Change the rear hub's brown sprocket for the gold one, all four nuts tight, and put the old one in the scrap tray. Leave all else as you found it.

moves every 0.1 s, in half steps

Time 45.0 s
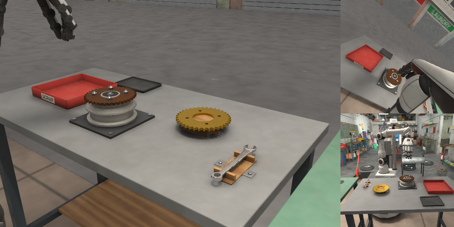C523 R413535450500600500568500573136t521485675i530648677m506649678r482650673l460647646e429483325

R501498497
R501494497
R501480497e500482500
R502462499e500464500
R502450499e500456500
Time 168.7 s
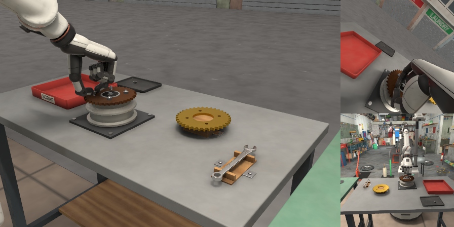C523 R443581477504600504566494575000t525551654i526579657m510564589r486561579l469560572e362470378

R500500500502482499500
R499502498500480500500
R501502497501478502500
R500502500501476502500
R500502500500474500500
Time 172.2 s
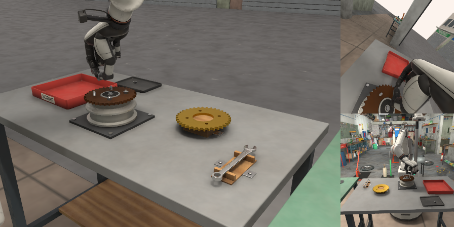C523 R446573491496600503446495584000t525551654i526579657m510564589r486561579l469560572e394476404

R524496577503568497500
R520496573503566497500
R518496568504560494500
R519496563504556494500
R516496556504552494500
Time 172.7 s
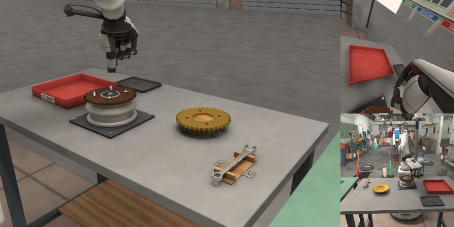C523 R452573510498600504501497600000t525552654i526579657m510564589r486561579l469560572e390475406

R514496550504546494500
R513496546505540496500
R511496543503536497500
R509496537503534497500
R509496535502532495500
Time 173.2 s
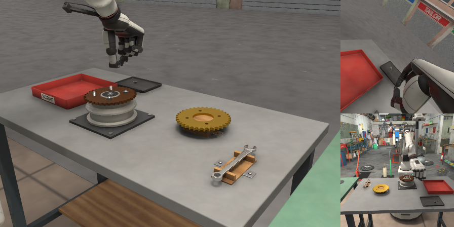C523 R455573523500600505537495593000t525551654i526579657m510564589r486561579l469560572e388475409

R510496533501528496500
R509496531501526497500
R509496531501528497500
R509498531501528497500
R508498533501528497500
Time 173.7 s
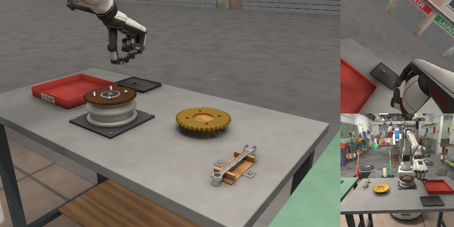C523 R458573532502600505559495580000t525551654i526579657m510564589r486561579l469560572e388477415

R510498535501530497500
R513496542501536497500
R516498550499544498500
R519500563499554498500
R521506569499558496500
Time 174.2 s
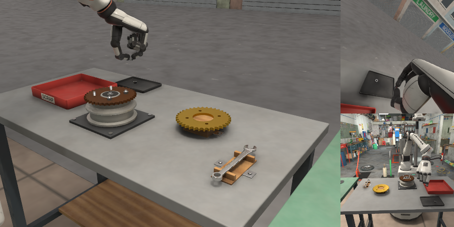C523 R462573546503600504587496550000t525551654i526579657m510564589r486561579l469560572e391485429

R519518565499556496500
R517528560499552496500
R512546540499536496500
R507564519499518498500t501504499i501495498
R502562506501506497500
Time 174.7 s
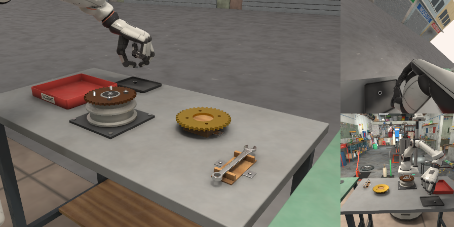C523 R466585558504600501598496518000t525551654i526579657m510564589r486561579l469560572e394503450

R500544500
R499522498
R501508496
hold
hold
hold
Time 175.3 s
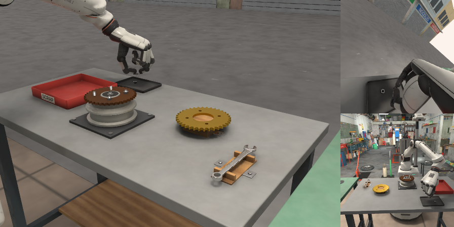C523 R466590558505600502598494518000t525551655i526579657m510564589r486561579l469560572e394505451

hold
R499516504
R498532511
R498538511
R498528507
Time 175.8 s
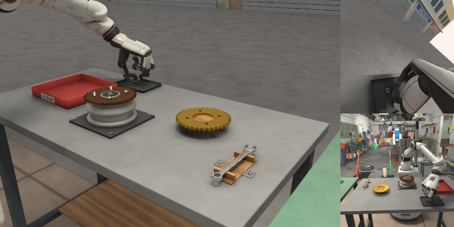C523 R465597560505600502598495518000t525551655i526579657m510564589r486561579l469560572e395508454

R499520503
R500516500
R499512498
R499508498
hold
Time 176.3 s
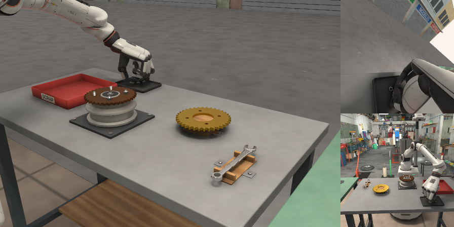C523 R465601561505600502598494518000t525551655i526578657m510564589r486561579l469560572e395510455

hold
hold
Rt500502499i500498499
Rt499500500i500499500
Rt500499500i500501500
Rt500498500i500502500
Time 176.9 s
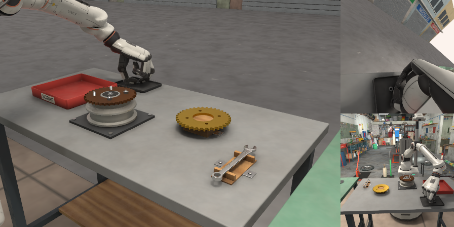C523 R465601561505600502598494518000t524550655i526579657m510564589r486561579l469560572e395510455

Rt501497500i500503500
Rt500496500i499504500
Rt500493500i499509500m500499507r500497504l500500503
Rt500496500m500497510r500497509l501497507
Rt500498500m500497511r500498506l502495506
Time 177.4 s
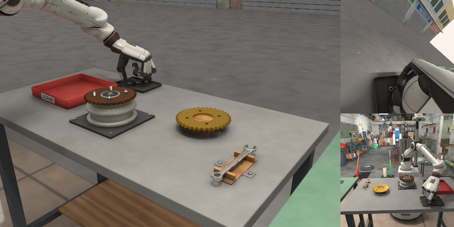C523 R465601561505600502598494518010t525544655i525588657m510561597r486558586l469558577e395510455

Rm499500509r500499504l501497506
Rm499501506r500500503l500500504
Rm499501504l500501504
Rr500500503l501500503
Rr500500503
Rr500500503
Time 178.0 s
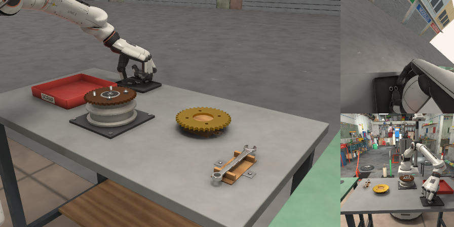C523 R465601561505600502598494518010t525544655i525590657m508561604r486557591l470556584e395510455

R501498496m500501501r500500503l500500501
R501488496
R501472497
R498450490
R497432474
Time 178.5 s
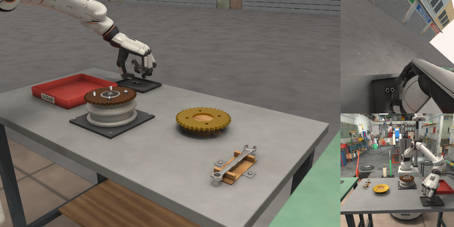C523 R465594560506600502598494518010t525544655i525590657m508562605r486557594l470556585e395508453

R493418456
R491412441500502500500
R489416429498514501500
R488430419499534503500
R488452413499556503500
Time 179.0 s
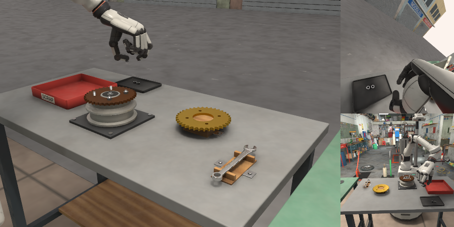C523 R462573542506600503600494500010t525544655i525590657m509562605r486557594l470556585e390492440

R490478414497574503500
R490496419495584504500
R490504421495588504500
R489504417497590503500
R491504416497592503500
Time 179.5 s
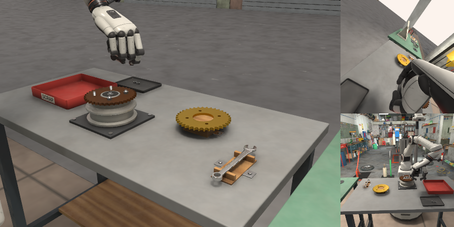C523 R460571522504600501576498435010t525544655i525590657m509562605r486557594l470556585e391495443

R489506412497596503500
R489508412498596505500
R490506408498600505500
R491506410498598505500
R489508410498598505500
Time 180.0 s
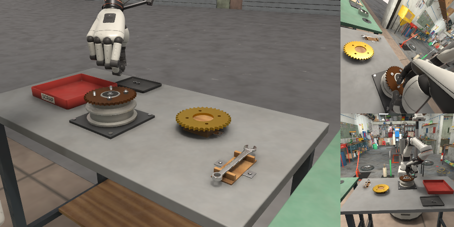C523 R457572496502600500485501401010t525544655i525590657m509562605r486557594l470556585e402499442

R488506413499594504500
R489506417499588503500
R490504421499580503500
R489506429499572504500
R490506438501566504500
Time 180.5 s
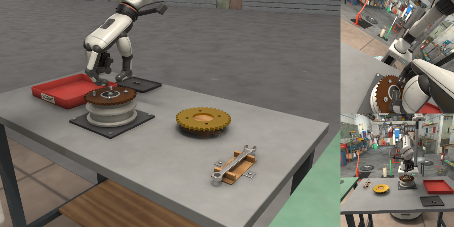C523 R455574476501600500420501440010t525544655i525590657m509562605r486557594l470556585e407491427

R492512448501556502500
R495518462501542502500
R497524475501526502500
R498526488
R498522494500502500500
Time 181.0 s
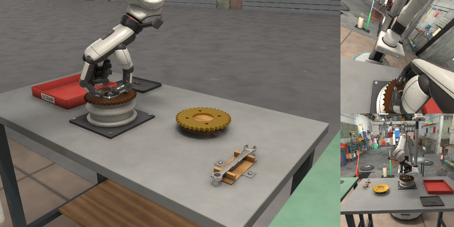C523 R454579469500600500407501464010t525544655i525590657m509562605r486557594l470556585e408487420

R499516498
R499508498
hold
hold
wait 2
R497500499t499505500i500494500
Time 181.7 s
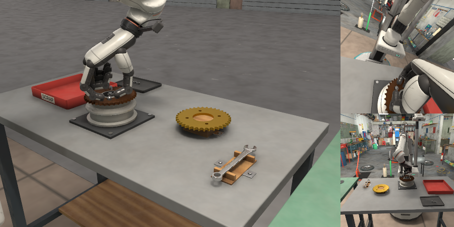C523 R454582468501600500407501464010t525544655i525590657m509562605r486557594l470556585e408487420

R497502499
R499502498500498500500t500504500
Rt501503500i501494500
hold
R499500498500498500500t500503500i500495500
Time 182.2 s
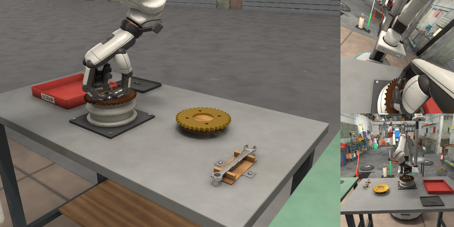C523 R454582468501600500407500463000t525550655i526581657m509562605r486557594l470556585e408487420

Rt500503500i499500500
R500500500500496500500t500499500
R499500498500480500500t500501499i500497499m500500499r500500499
R499500496502460499500t500502498i501495498m500500496r500500497l501500497
R499500496502430499500m500500495r500500496
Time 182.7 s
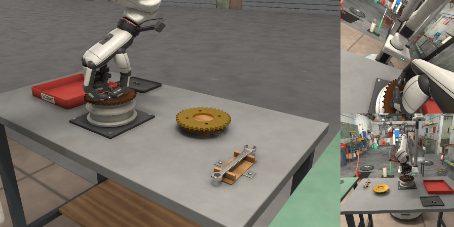C523 R454582468500600501418501443000t525551654i526580656m509562603r486557592l470556583e407488422

R499500496499404498500t500503499m500500495r500500496l501500496
R499500496497394499500m500500496r500500496l500500496
R499500496497390499500m500500496r500501496
R501500496497390499500m500500497l500501497
R501500496497388499500r500502498
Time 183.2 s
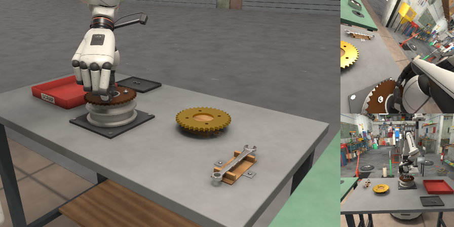C523 R453582468500600501505502400000t524551654i526580656m509562596r486558586l470557578e394482421

R501500496497390499500
R501500496499392498500
R502500495501392497500
R502500495501392497500
R503500497501394497500
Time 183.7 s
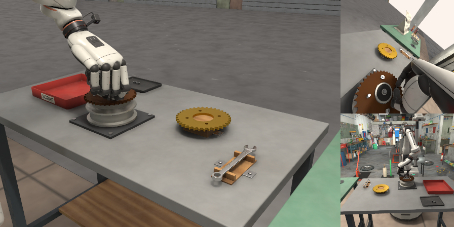C523 R454582467499600501583501445000t524551654i526579656m509562596r486559585l470557577e377472401

R501500497501402497500
R501500497501410497500
R501502497502418499500
R501502497502428499500
R499502498504440499500
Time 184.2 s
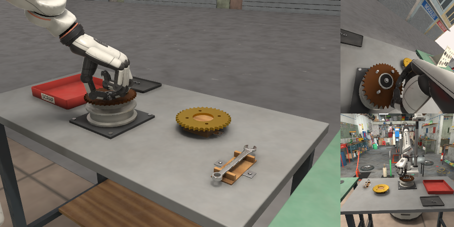C523 R455582467499600500596501529000t524551654i526579656m509562596r486559585l470557577e367470383

R499502498504452499500
R501500497502460499500
R501502497502466499500
R501502497502470499500
R501502497502474499500
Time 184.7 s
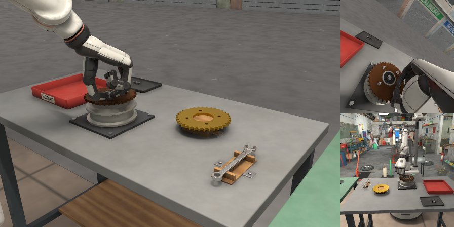C523 R455582467500600500580500560000t524551654i526580656m509562596r486559585l470557577e364470381

R501502497502474499500
R501502497502474499500
R499502498500474500500
R499502498501474502500
R501502497501472502500
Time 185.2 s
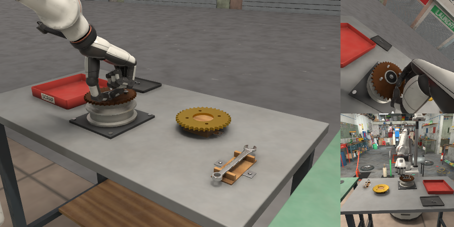C523 R455582467501600500565500576000t524551654i526580656m509562596r486559585l470557577e365470383

R501502497501468502500
R500502500502464499500
R500502500503458501500
R500502500501452502500
R500504500501442502500t501503498i500497499m500500499r499500499
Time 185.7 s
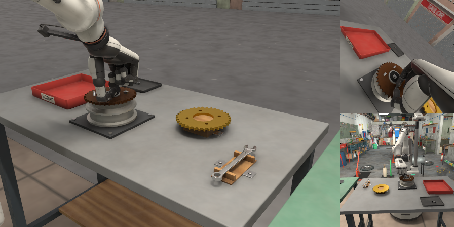C523 R456582468501600500528500596000t524551654i526580656m509562596r486559585l470557577e371470387

R500502500501434502500
R500502500501424502500
R500504500501416502500
R498504501499410503500
R498504501499404503500
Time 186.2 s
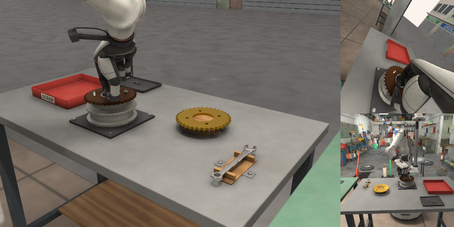C523 R455582468502600500461501592000t525551654i526579656m509562595r486559585l469557577e389473396

R498504501499414504500
R500504500498434505500
R499504498497460503500
R499504498499484503500
hold
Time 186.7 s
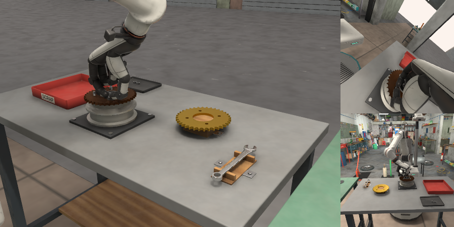C523 R455582469501600501420500560000t525551654i526579656m509562595r486559585l469557577e401478404

hold
R501500497t500502500i500498500
Rt500501500i500499500
R499500498500502500500t500499500i500501500
Rt500498500
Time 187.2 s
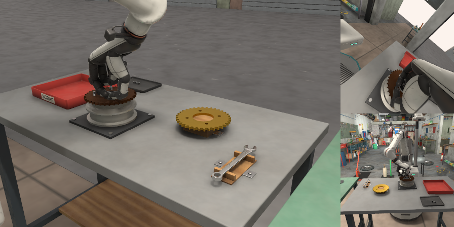C523 R455582469500600501420500560000t525551654i526580656m509562595r486559585l469557577e402479404

R501500497500502500500t500497500i500502500
R501500497500506500500t500497500i499503500
R499498498500522500500t500496500i499505500
R499498498500542500500t500498500
R501498496500570500500i500504500m500500503r500500503l500500502
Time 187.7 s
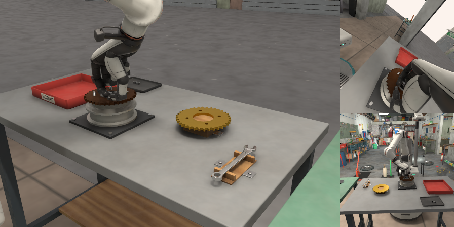C523 R455582469500600499437500577006t525546654i525585656m509562595r486559585l469557577e399477402

R501498496501594497500i500502500m500500507r500501504
R500496494501602497500m500500507r500501504l500500502
R500496494503596497500m500500503r500500503l500500502
R500496494503586497500m500500502l501500502
R498496494502576495500r500499502l501500502
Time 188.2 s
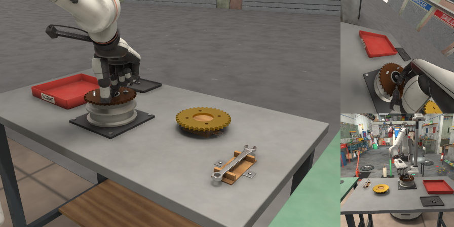C523 R456582467498600500519500598007t525546654i525587656m509562602r486559590l469557581e378471390

R497496497501566496500
R497496499501554496500m500500502r500499502l500499502
R499498498501546496500r500499502
R499498498499540498500m500500502
R497498499499534498500r500499502l501500502
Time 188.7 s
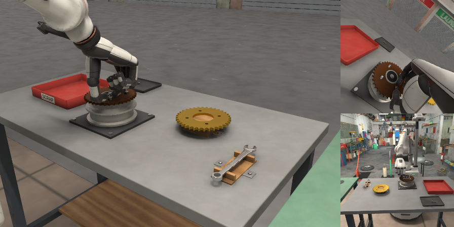C523 R456582467499600501561500579007t525546654i525587656m509561605r486557593l469556583e366470384

R497498499499532498500
R497498499499528498500r500500501l501500501
R500496500499526498500
R500498500499528498500
R497500499499528498500
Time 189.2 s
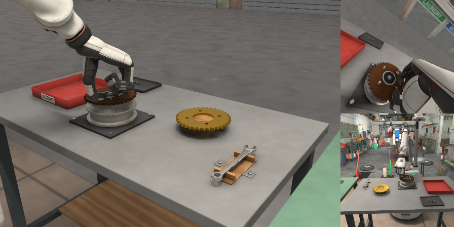C523 R455581467500600501579499561007t525546654i525587656m509561605r486557594l470556584e364470381

R497500499499530498500
R499500498498534501500
R499498498498540501500
R499498498499546498500
R497500499499556498500
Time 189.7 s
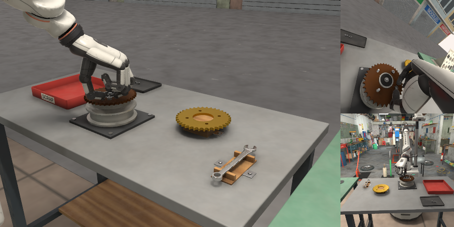C523 R455581467500600502597499525007t525546654i525587656m509561605r486557594l470556584e365470381

R497500499498570501500
R500500500498582501500
R498500501496590501500
R496502501496596501500
R496502501496600501500
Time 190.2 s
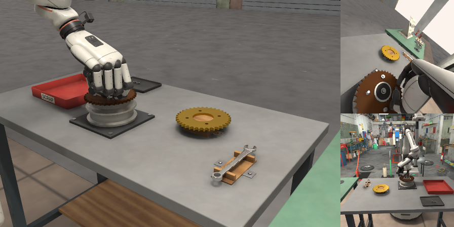C523 R454581467501600502583500445007t525546654i525587656m509561605r486557594l470556584e375471397

R496502501497604503500
R494502502497606503500
R494504502498608505500
R496504501499608504500
R499504503499606504500
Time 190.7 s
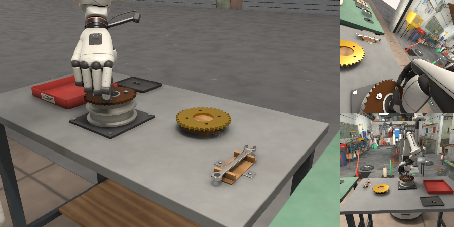C523 R454582468502600501497501400007t525546654i525587656m509561605r486557594l470556584e391480419

R499502503501608504500
R499502503501608504500
R498500501501608504500
R501500502503598503500
R501498502505578502500
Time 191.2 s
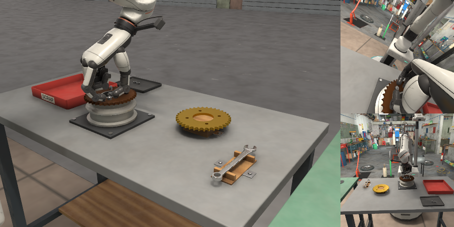C523 R454582468502600498420501440007t525546654i525587656m509561605r486557594l470556584e406488423

R500496500505550502500
R497496499505524502500
R498498501
hold
hold
R499500498t500504501i500496501
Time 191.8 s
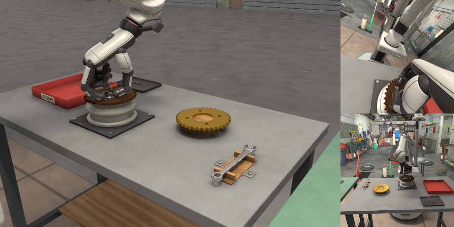C523 R454582469501600500408501461007t525546654i525587656m509561605r486557594l470556584e408487421

R499502498500498500500
Rt499504500i500495500
R499500498500498500500t499503500i500495500
Rt500503500i501495500
R499500498500496500500t500499500i500500501
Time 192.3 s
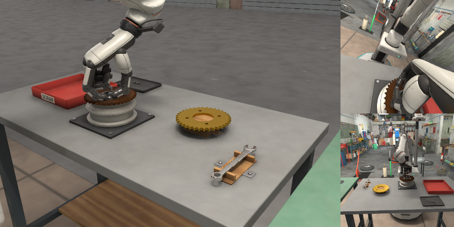C523 R454582468500600500409500459000t524551655i526581657m509561605r486557594l470556584e408488421

R499500498500480500500t500500499i500499499r500500499
R497500497500458500500t500502498i500497498m500500497r500500496l500500497
R497500497500428500500m500499495l501500496
R497500497500404500500t501504499i501496499r500500496
R497500497499394498500m500500495r500500496l501501496
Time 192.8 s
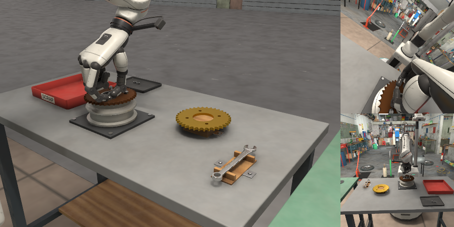C523 R454582468500600501433501426000t524551654i526581656m509561601r486557590l470556581e403486424

R498500494499392498500r500501496
R500500494497392499500t500503499m500501497l500501497
R501500496497390499500m500501498r500502498
R501500496499392498500
R501500496499392498500
